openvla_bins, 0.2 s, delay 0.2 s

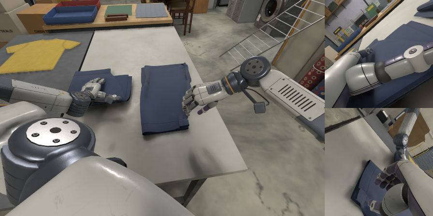R 116 14 537, -24 52 82, -96 0 -28, 32, tips 15 23 124, 21 70 126, 4 71 125, -12 71 122, -28 73 109. L -301 -52 734, -5 31 95, 9 95 -31, 96, tips 122 -1 31, 26 -138 104, 4 -144 111, -16 -135 107, -35 -119 91. Base. Head 41 49. Camera 519, 0 -66 -75

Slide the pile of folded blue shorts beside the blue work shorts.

128 128 128 128 128 128 87 128 128 128 128 128 128 128 128 128 128 128 128 128 128 128 128 128 127 128 128 128 254 128 128 128 128 128 128 128 128 128 127 127 127 128 128 128 128 128 128 128 128
